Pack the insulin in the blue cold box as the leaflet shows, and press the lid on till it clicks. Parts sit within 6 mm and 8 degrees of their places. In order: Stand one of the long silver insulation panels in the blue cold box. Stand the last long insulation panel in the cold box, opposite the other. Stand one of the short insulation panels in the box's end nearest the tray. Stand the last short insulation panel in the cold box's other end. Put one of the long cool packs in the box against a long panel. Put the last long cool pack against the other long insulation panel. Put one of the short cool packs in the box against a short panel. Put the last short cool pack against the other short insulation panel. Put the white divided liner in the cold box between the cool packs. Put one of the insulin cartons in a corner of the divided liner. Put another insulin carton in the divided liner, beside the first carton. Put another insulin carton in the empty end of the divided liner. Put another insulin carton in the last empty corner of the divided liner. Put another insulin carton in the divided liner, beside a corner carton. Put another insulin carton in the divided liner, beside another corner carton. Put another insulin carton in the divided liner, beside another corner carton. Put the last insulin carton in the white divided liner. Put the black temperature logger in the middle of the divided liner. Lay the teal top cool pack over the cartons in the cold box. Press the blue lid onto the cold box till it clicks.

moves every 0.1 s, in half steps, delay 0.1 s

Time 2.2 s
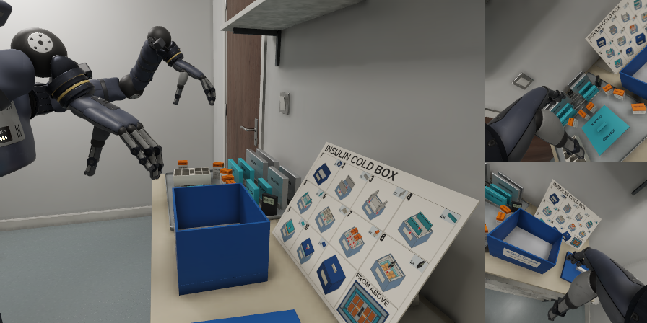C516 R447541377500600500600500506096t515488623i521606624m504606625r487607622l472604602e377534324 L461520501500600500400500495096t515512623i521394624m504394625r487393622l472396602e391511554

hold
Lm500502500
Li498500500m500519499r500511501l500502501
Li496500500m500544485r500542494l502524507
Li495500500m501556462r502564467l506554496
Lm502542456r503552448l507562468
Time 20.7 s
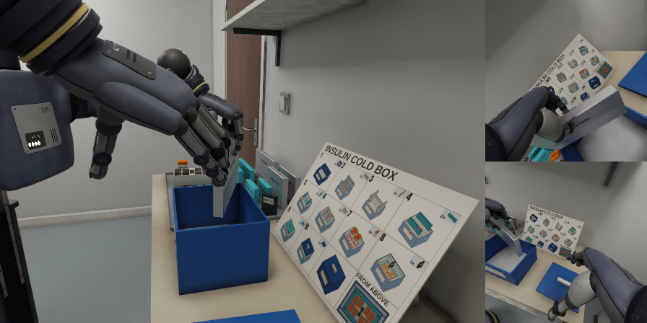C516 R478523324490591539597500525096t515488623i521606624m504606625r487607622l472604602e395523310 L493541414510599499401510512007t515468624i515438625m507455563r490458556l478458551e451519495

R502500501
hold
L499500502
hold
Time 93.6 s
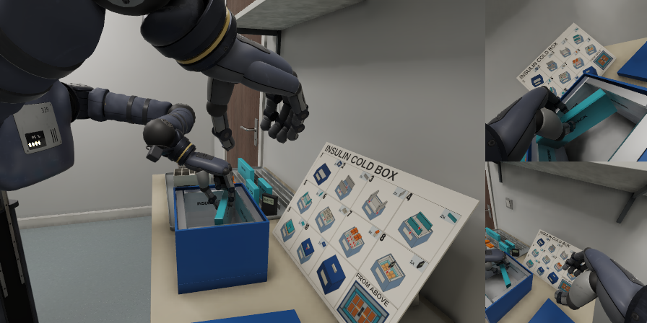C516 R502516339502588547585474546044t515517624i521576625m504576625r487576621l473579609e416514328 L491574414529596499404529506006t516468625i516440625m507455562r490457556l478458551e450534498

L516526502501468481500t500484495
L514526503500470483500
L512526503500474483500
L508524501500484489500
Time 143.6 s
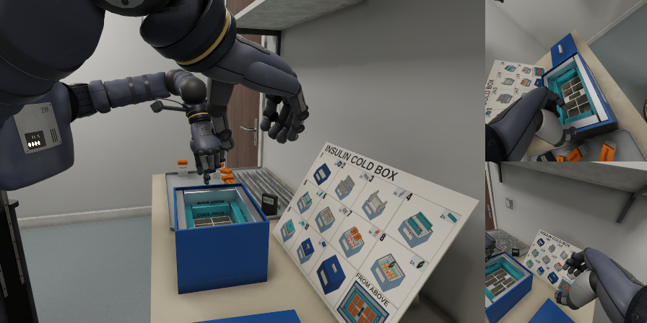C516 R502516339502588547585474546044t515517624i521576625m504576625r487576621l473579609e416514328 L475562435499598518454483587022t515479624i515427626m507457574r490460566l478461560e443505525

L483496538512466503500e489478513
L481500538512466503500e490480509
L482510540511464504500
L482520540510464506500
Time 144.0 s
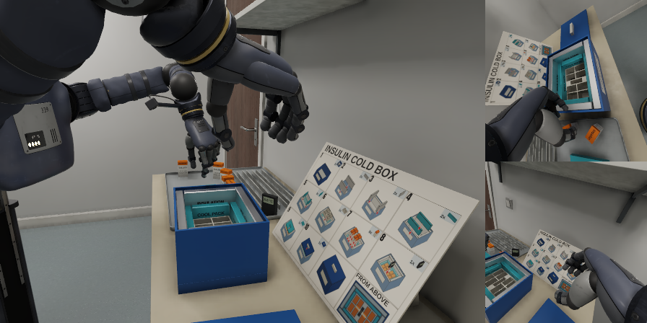C516 R502516339502588547585474546044t515517624i521576625m504576625r487576621l473579609e416514328 L471561444491596525433475570022t515479624i515427626m507457574r490460566l478461560e441500528

L485538539509466506500
L485558537509470506500
L489572528507476505500
L493576517505486504500
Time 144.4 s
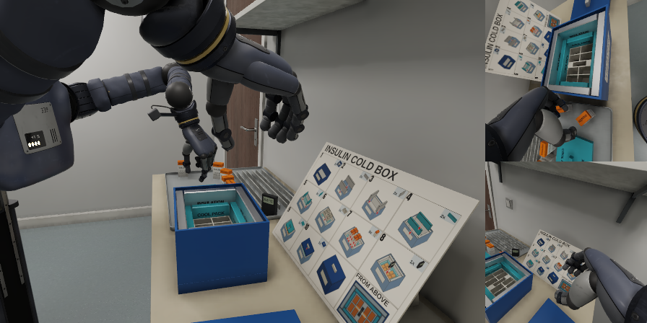C516 R502516339502588547585474546044t515517624i521576625m504576625r487576621l473579609e416514328 L467569453480594527419468549022t515479624i515427626m507457574r490460566l478461560e440501530

L495560507502494501500e508522497
L497534501e504508495
L498514499
L500504500500500500500
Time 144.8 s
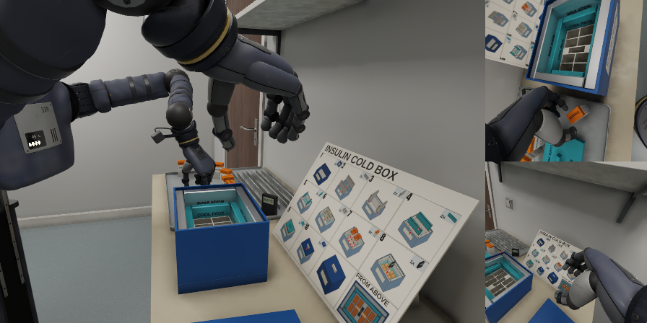C516 R503516339502588547585474546044t515517624i521576625m504576625r487576621l473579609e416514328 L466582455476593528416466542022t515479624i515427626m507457574r490460566l478461560e441506529

hold
hold
L502518501
L502538501500502500500t500497500i500504500
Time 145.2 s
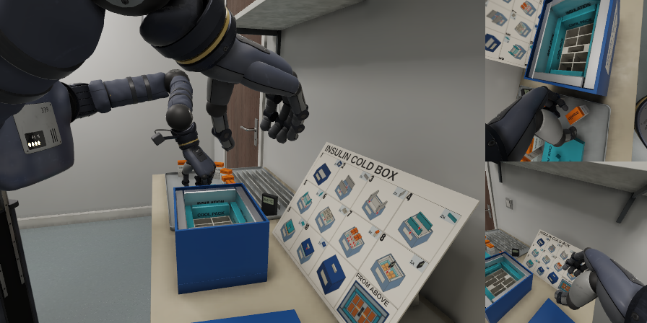C516 R502516339502588547585474546044t515517624i521576625m504576625r487576621l473579609e416514328 L466582455476593528416466542022t515479624i515427626m507457574r490460566l478461560e441506529

L502544501i500505499m500500499
L501536498i500503500m499500500
L500520500500500500500t500497500i500504499
Lt500499500i500500501
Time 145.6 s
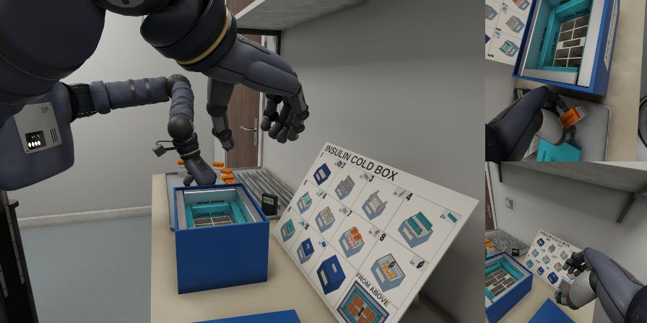C516 R503516339502588547585474546044t515517624i521576625m504576625r487576621l473579609e416514328 L467591455476593528416466543017t515476624i515431625m506457574r490460566l478461560e443511528

L498500499i499500500
L498500499t500497500i500503500
Lt500496500i500507499
Li500506500
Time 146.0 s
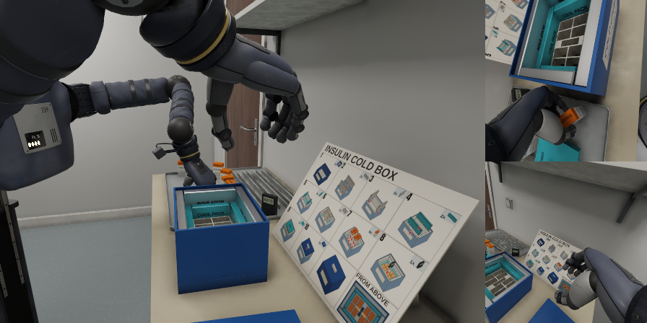C516 R502516339502588547585474546044t515517624i521576625m504576625r487576621l473579609e416514328 L466592455476593528416466543014t515474624i515432626m506457574r490460566l478461560e443511528

Lt500499500i500502500
Lt500494498i501505498m500500499r500500499l501500499
Lt501490497i502509497m501500497r500500497l501500497
L500496500
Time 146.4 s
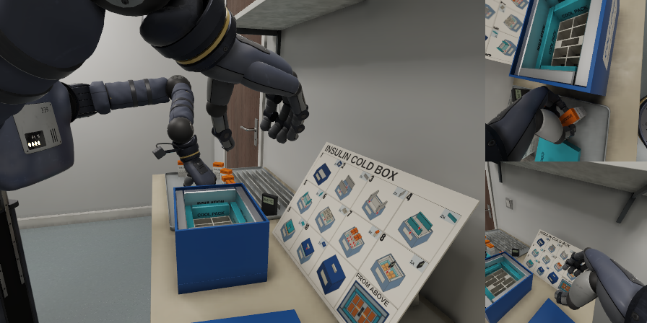C516 R502516339502588547585474546044t515517624i521576625m504576625r487576621l473579609e416514328 L466592455476593528416466543013t515473624i515434625m506457574r490460566l479461559e443511528

L500476500t501491498i501510498m500500497r500500497
L501450498m500500497r500500497l501499497
L501422496500504500500m500500497e490456503
L503402493502506501500m500500497r500500497
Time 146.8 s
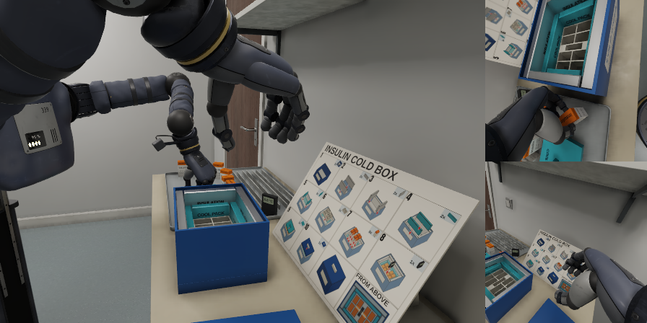C516 R503516339502588547585474546044t515517624i521576625m504576625r487576621l473579609e416514328 L467584455476593528417466543011t515472624i515434625m506457570r490460562l479461555e442509529

L508392486504510501500m500500497r500500497l500500498
L512396479504514501500
L518408471506522502500m500500497r500499497l500500498
L522424461507528503500e507464455
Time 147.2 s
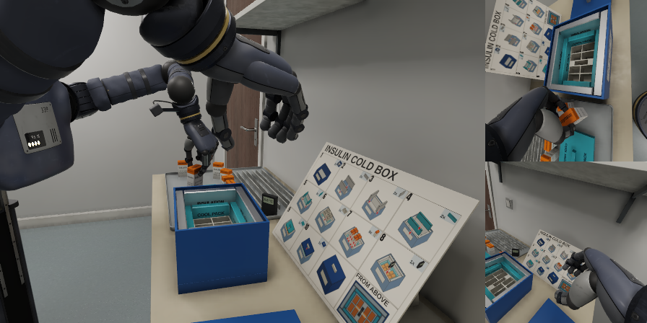C516 R502516339502588547585474546044t515517624i521576625m504576625r487576621l473579609e416514328 L469561452479592532421464550011t515472624i515434626m507457566r490460559l479460553e440498527

L525446454510532502500e510472446
L525468452511536500500m500499498r500499499l500499499e514484443
L527486453509536499500
L527500453509536499500
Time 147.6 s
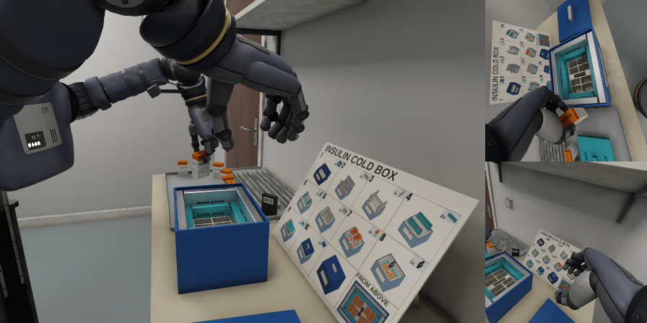C516 R502516339502588547585474546044t515517624i521576625m504576625r487576621l473579609e416514328 L475551442488589543437459566012t515472624i515434626m507456564r490459557l479460552e443492516

L526510455509536499500m500499499r499499499l500499499
L525514454508536497500
L525520452508536497500
L525530454508534497500
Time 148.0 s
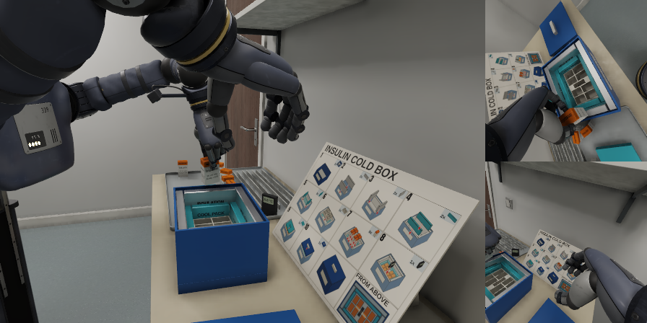C516 R503516339502588547585474546044t515517624i521576625m504576625r487576621l473579609e416514328 L481553432502586551456455578012t515472624i515434626m507455562r490458556l478458551e446495504

L522546461508532497500
L519556469506526496500
L512548481503516497500e504518478
L502530494e501506492
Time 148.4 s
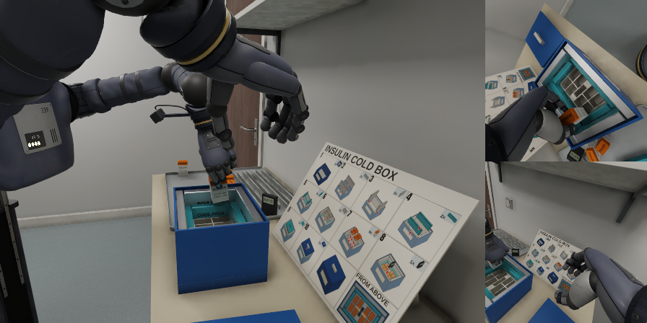C516 R503516339502588547585474546044t515517624i521576625m504576625r487576621l473579609e416514328 L486563424515583554473451583012t515472624i515434626m507455562r490458556l478458551e449501493

L498512499e502508501
Le501504503
hold
hold
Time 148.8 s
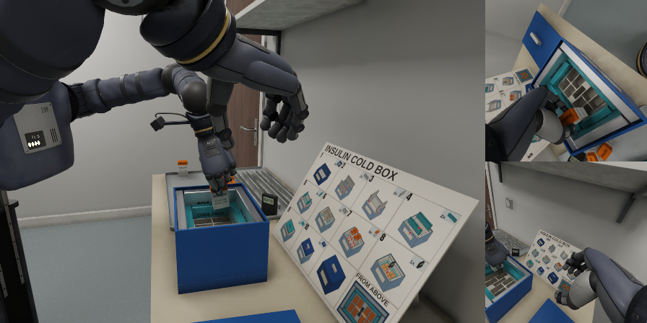C516 R502516339502588547585474546044t515517624i521576625m504576625r487576621l473579609e416514328 L486566423516583554474451583012t515472624i515434626m507455562r490458556l478458551e449503492

L500500500
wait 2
L499516502501498498500
L499532504503498497500
L500534504503498497500
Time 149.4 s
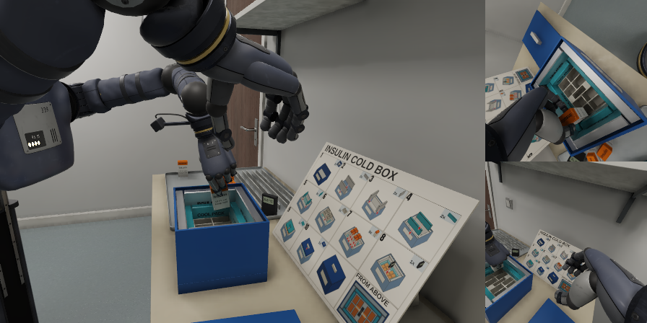C516 R502516339502588547585474546044t515517624i521576625m504576625r487576621l473579609e416514328 L486567424516583554473451583012t515472624i515434626m507455562r490458556l478458551e449503492

L502530505
L500522504
L499512502
L496508499
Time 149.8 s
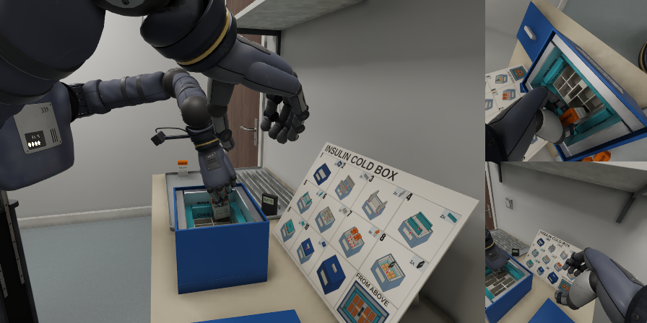C516 R503516339502588547585474546044t515517624i521576625m504576625r487576621l473579609e416514328 L487574424516582556471450582012t515472624i515434626m507455562r490458556l478458551e450506492

L496510494
L497510492
L498510495497500501500
L500508504490500503500
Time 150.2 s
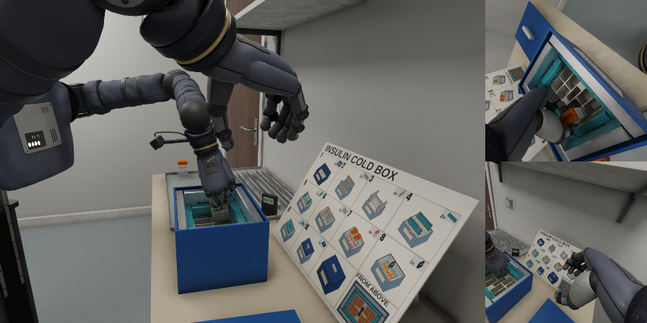C516 R502516339502588547585474546044t515517624i521576625m504576625r487576621l473579609e416514328 L486576423516582555471450582012t515472624i515434626m507455562r490458556l478458551e450507491

L503506514485500505500
L504504512488500504500
L500502504
hold
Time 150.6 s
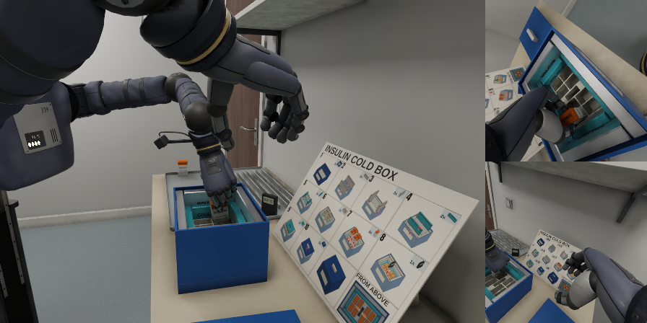C516 R503516340502588547585474546044t515517624i521576625m504576625r487576621l473579609e416514328 L486578425514586548473457586012t515472624i515434626m507455562r490458556l478458551e450510496

hold
hold
L506506513485500505500e499506530
L511512521470500510500
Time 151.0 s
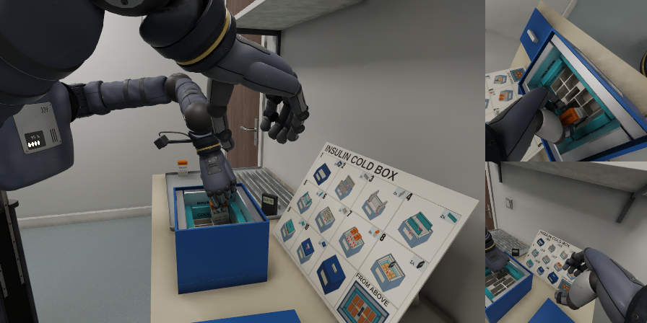C516 R502516339502588547585474546044t515517624i521576625m504576625r487576621l473579609e416514328 L486578424514586548473456586012t515472624i515434626m507455562r490458556l478458551e450510496

L511516521470500510500
L508516514478500506500t501494499i501507498r500499500
L502510505488500504500t500498500i500502500r500499500
Lt500501500i500499500r500501500
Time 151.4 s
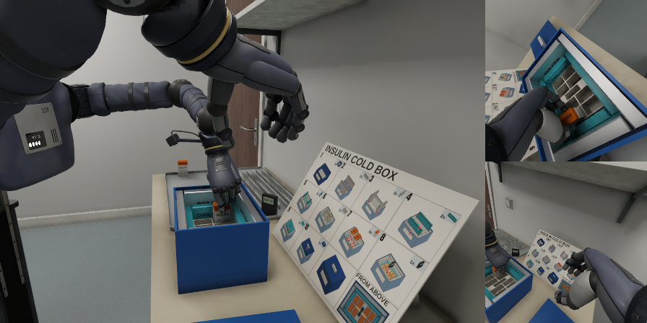C516 R503516340502588547585474546044t515517624i521576625m504576625r487576621l473579609e416514328 L488581428508595531475472593012t515472624i515434625m507455562r490458556l478458551e450515508

Lt500502500i500498500r500501500
Lt500502500i500497500
Lt501502500i500498500
hold
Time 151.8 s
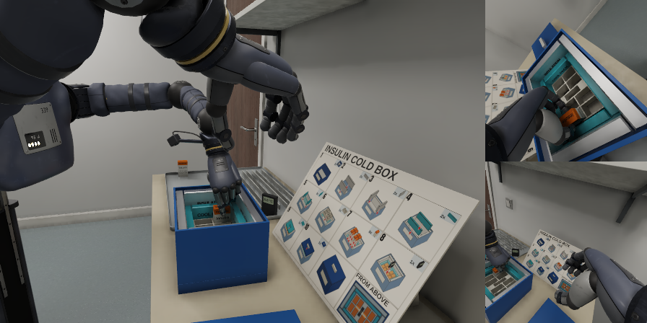C516 R502516339502588547585474546044t515517624i521576625m504576625r487576621l473579609e416514328 L488581427508595529475474593015t515474624i515432626m507455562r490458556l478458551e450516509

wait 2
Lt501501500
L499496502
L499474504
L497450507t500503500i500496500m500501503r500501502l500501502
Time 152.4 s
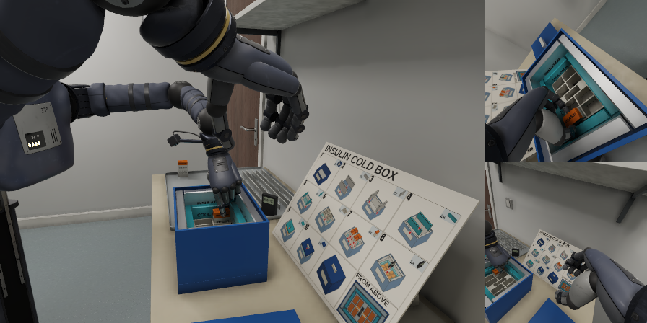C516 R502516339502588547585474546044t515517624i521576625m504576625r487576621l473579609e416514328 L488581428508595529475474593018t516476624i515431626m507455562r490458556l478458551e450516509

L491434524m500502507r500501503l501502505
L483428543501500503500m500501508r500501508l500501504
L476438566m500501507l500501503e478466562
L471454585501500503500m500500505l501502503e470474576
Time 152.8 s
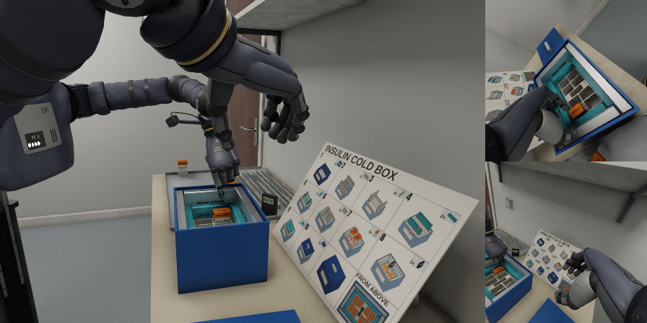C516 R502516339502588547585474546044t515517624i521576625m504576625r487576621l473579609e416514328 L486568433507595529475473593021t515478624i515427626m507457568r490459560l478460554e448510515

L467474596500500504500r500500502l501502503e462488586
L463488599500502504500m500500502r500500502e457502588
L462498601502502505500e451508586
L462506603l500499501e443508585
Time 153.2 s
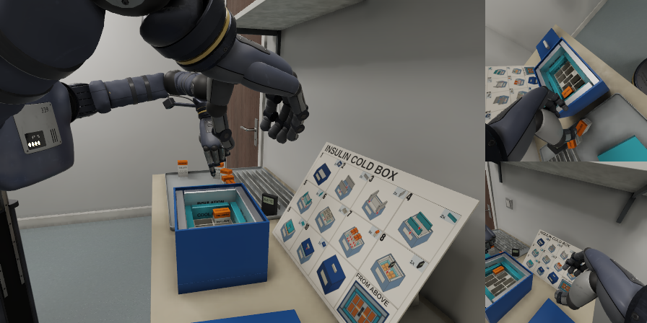C516 R502516339502588547585474546044t515517624i521576625m504576625r487576621l473579609e416514328 L479561453506595529476473593022t515479624i515427626m507457573r490460565l479462558e439507534

L462510603502500505500
L464508602l500499501
L464508602502500505500
L462508601
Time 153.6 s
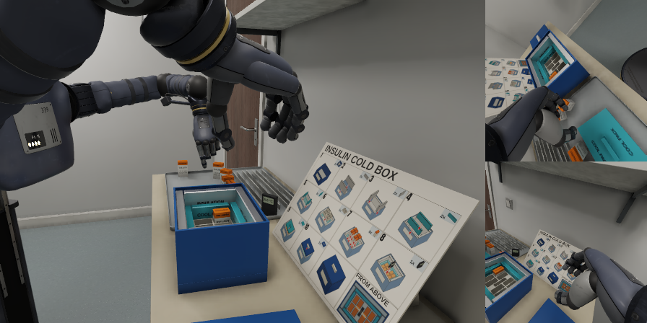C516 R502516339502588547585474546044t515517624i521576625m504576625r487576621l473579609e416514328 L470563476503595530477471593022t515479624i515427626m507457574r490460566l478461559e425510552

L462508601500500504500
L462508601502500505500
L462510601
L462510601503500503500
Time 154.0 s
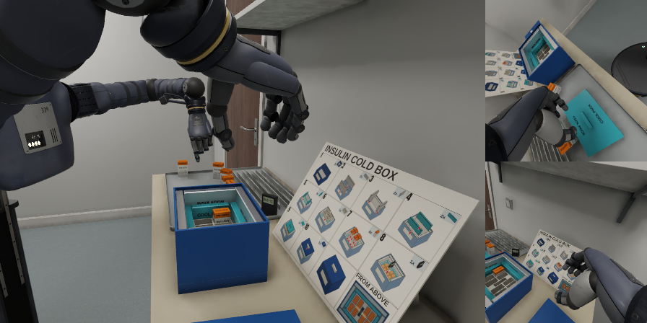C516 R502516339502588547585474546044t515517624i521576625m504576625r487576621l473579609e416514328 L462565499500595531478470593022t515479624i515427626m507457574r490460566l478461559e407515566

L464510602502500505500
L465512600
L463514599500500504500
L462514601502500505500
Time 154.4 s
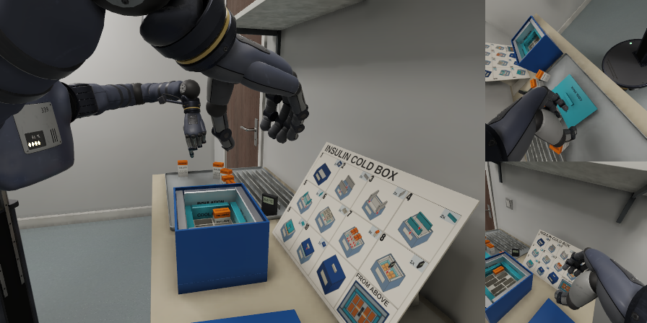C516 R502516339502588547585474546044t515517624i521576625m504576625r487576621l473579609e416514328 L454567521498595532479469593022t515479624i515427626m507457574r490460566l478461559e388520573

L462516601e432518508
L465520600503502503500e437520503
L466524598e442520501
L467530596500500504500
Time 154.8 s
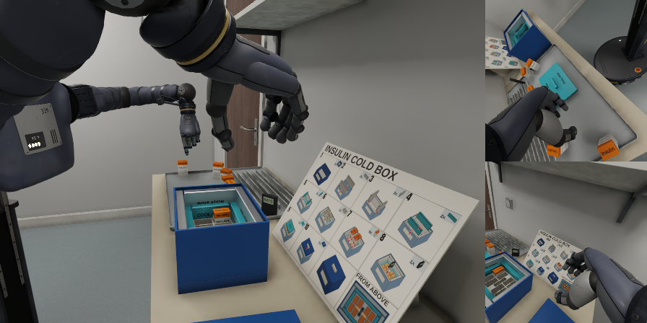C516 R502516339502588547585474546044t515517624i521576625m504576625r487576621l473579609e416514328 L445571544496594533480467592022t515479624i515427626m507457574r490460566l478461559e372524575

L469538585
L473542569503500503500
L484536541
L493526517
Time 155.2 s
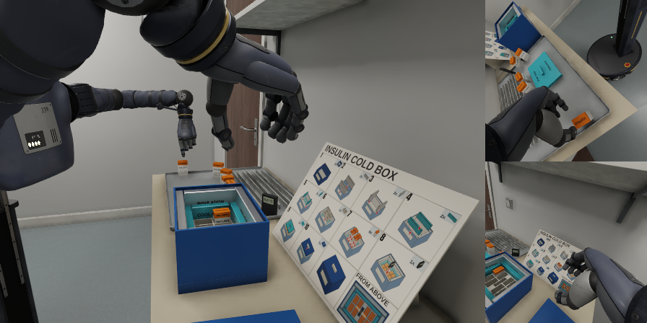C516 R502516339502588547585474546044t515517624i521576625m504576625r487576621l473579609e416514328 L438579563494594533481467592022t515479624i515427626m507457574r490460566l478461559e362526575

L500514504
L500504500
hold
hold
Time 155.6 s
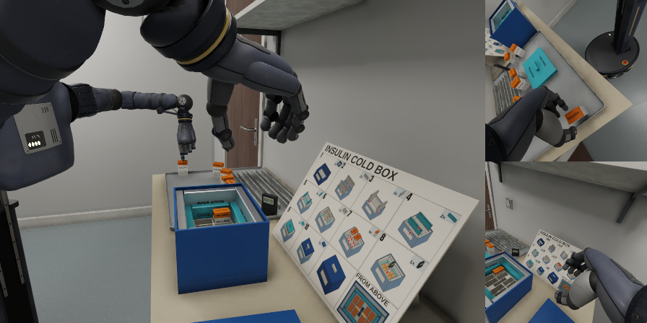C516 R502516339502588547585474546044t515517624i521576625m504576625r487576621l473579609e416514328 L437583565493594534481466592022t515479624i515427626m507457574r490460566l478461559e362526575

hold
L499518497
L497538497t500497501i500504500
L499542497t500498500i500505499
L498536499t500493499i501509498m500500498r500500498l501500498
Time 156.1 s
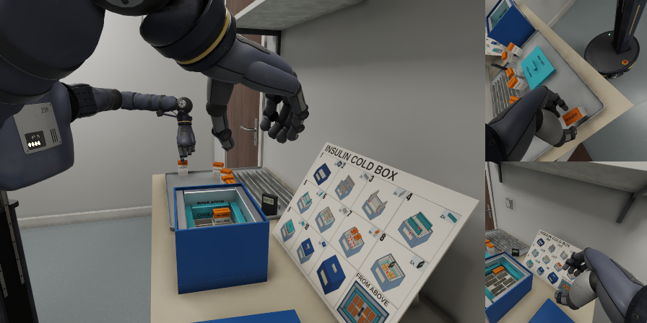C516 R502516339502588547585474546044t515517624i521576625m504576625r487576621l473579609e416514328 L437587565493594534482466592021t515478624i515427626m507457574r490460566l478461559e362526575

L500520500t500499500i500502500m500500501r500501500l501500501
L500506500t500496499i500504499m500499500r500500499l501500500e498508499
Lt500493499i500507499m500500497r500500497l500499498
Lt500491498i501509498m500500497l500500497
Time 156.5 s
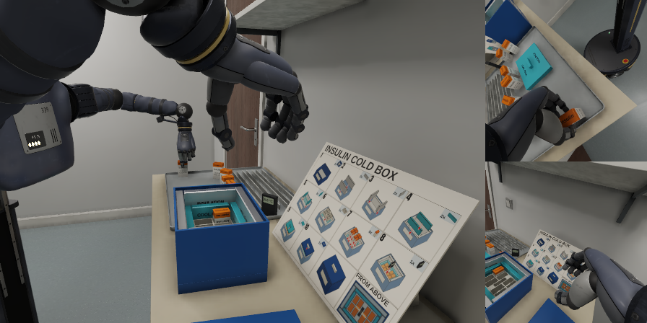C516 R502516339502588547585474546044t515517624i521576625m504576625r487576621l473579609e416514328 L437592565493594534482466592015t516475624i516433625m507457574r490460565l479461559e362526575

Lm500500497l501500497
L501496498i501508498m500500497r500500497l501499498
L501478492m500500497l501499498
L505456483t501493499m500500497r500500497l500500498
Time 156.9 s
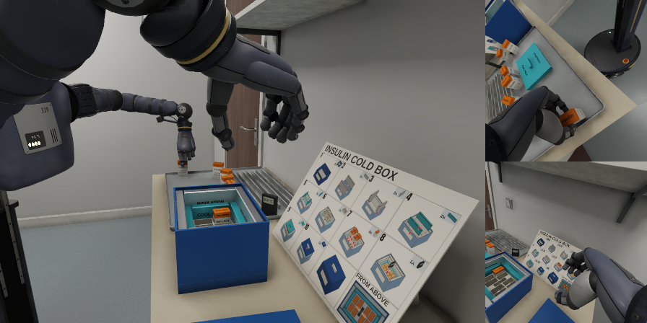C516 R502516339502588547585474546044t515517624i521576625m504576625r487576621l473579609e416514328 L437591564493594534481466592012t515473623i516434625m507457570r490460562l479460555e362526575

L512442459501498503500m500500497r500499497l500500498
L518438436
L524442421502500505500t500492498m500500497r500499498l500499498
L528448412502500505500
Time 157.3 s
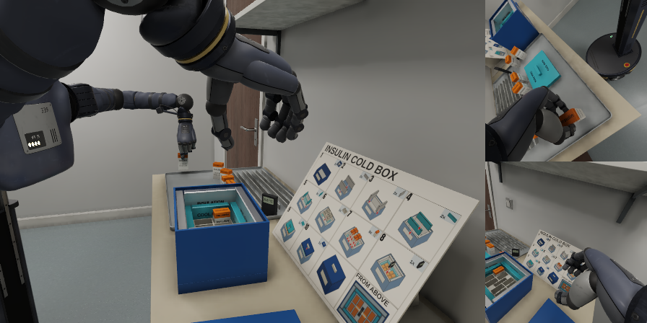C516 R502516339502588547585474546044t515517624i521576625m504576625r487576621l473579609e416514328 L439580556492594534481465592012t515473624i515435625m507457566r490459558l479460553e365525575

L528454406503498503500
L528458406501498503500i501509498m500499499r500499499l500499499
L529462404500498504500
L530464402502498505500
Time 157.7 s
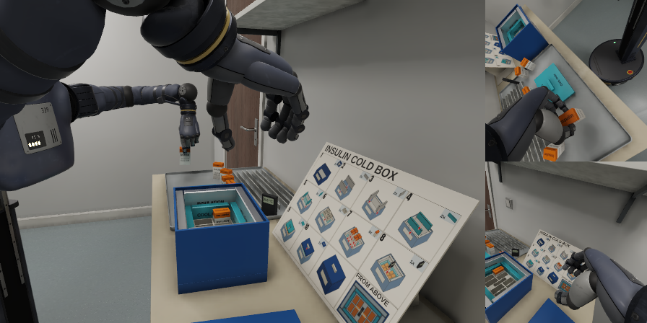C516 R502516339502588547585474546044t515517624i521576625m504576625r487576621l473579609e416514328 L445569536489593536482463591012t515472624i515434625m507456564r490459557l479459551e379522575

L530468402m500499499r499499499
L530470400501500503500e588468468
L529470400502500505500
L528470401503498503500
